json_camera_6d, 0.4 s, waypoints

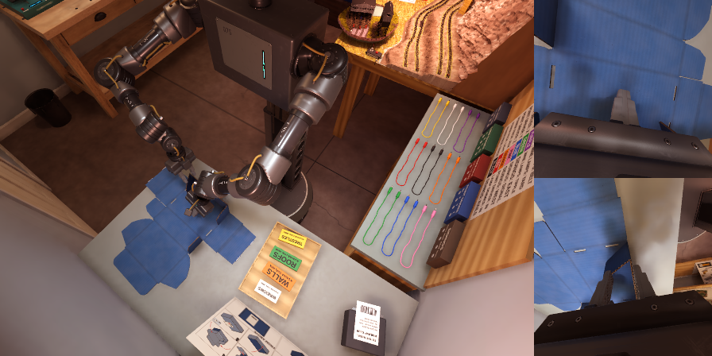R -329 -6 1152, 13 64 75, 62 -65 44, 36. L -304 149 1150, -40 56 73, -70 -70 15, 0. Base. Camera 1088, -3 -48 -88
{"right": {"position": [-0.329, -0.006, 1.152], "rotation": [-0.775, -0.407, 0.483, 0.618, -0.648, 0.445], "gripper": 0.036}, "left": {"position": [-0.304, 0.149, 1.150], "rotation": [-0.590, 0.454, -0.668, -0.702, -0.697, 0.146], "gripper": 0.000}, "base": [0.000, 0.000, 0.000]}

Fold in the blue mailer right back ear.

{"right": {"position": [-0.399, -0.011, 1.135], "rotation": [-0.968, -0.130, 0.214, 0.231, -0.796, 0.559], "gripper": 0.020}, "left": {"position": [-0.304, 0.153, 1.158], "rotation": [-0.594, 0.460, -0.660, -0.702, -0.697, 0.146], "gripper": 0.000}, "base": [0.000, 0.000, 0.000]}
